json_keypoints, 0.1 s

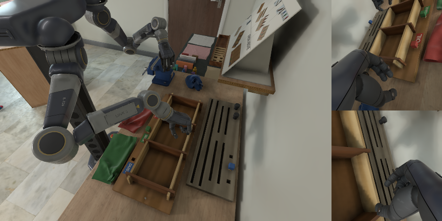R 485 -331 129, 14 -31 -94, 96 29 5, 23, tips 16 20 124, 15 74 126, 6 43 74, -10 40 66, -21 39 60. L 425 103 183, 2 -5 -100, -35 94 -5, 22, tips 16 -28 125, 24 -65 125, 7 -65 125, -10 -40 66, -21 -39 59. Base. Camera 390 -731 720, 4 68 -74, 100 -4 1
{"right": {"points": [468.3, -293.8, 241.6, 464.3, -337.1, 127.7, 505.8, -324.8, 129.8], "thumb": [15.6, 20.1, 124.4], "index": [15.2, 73.5, 125.8], "middle": [6.4, 43.2, 74.3], "ring": [-9.7, 40.5, 65.9], "little": [-21.3, 38.7, 59.7]}, "left": {"points": [423.1, 108.6, 302.5, 417.6, 122.4, 181.6, 432.2, 83.2, 183.7], "thumb": [15.6, -28.3, 124.8], "index": [23.6, -65.1, 125.3], "middle": [6.6, -65.4, 125.0], "ring": [-9.8, -40.0, 65.8], "little": [-21.4, -38.8, 59.5]}, "base": [0.0, 0.0, 0.000]}

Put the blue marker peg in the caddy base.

{"right": {"points": [504.5, -309.6, 237.5, 495.2, -352.7, 123.9, 537.6, -346.3, 126.0], "thumb": [15.8, 20.2, 124.3], "index": [15.8, 73.1, 125.8], "middle": [6.4, 43.3, 74.5], "ring": [-9.8, 40.6, 65.9], "little": [-20.6, 38.7, 59.1]}, "left": {"points": [423.1, 108.7, 302.5, 417.6, 122.6, 181.6, 432.2, 83.3, 183.7], "thumb": [15.5, -28.2, 124.8], "index": [23.5, -65.0, 125.3], "middle": [7.0, -65.3, 124.9], "little": [-21.2, -38.8, 59.5]}}
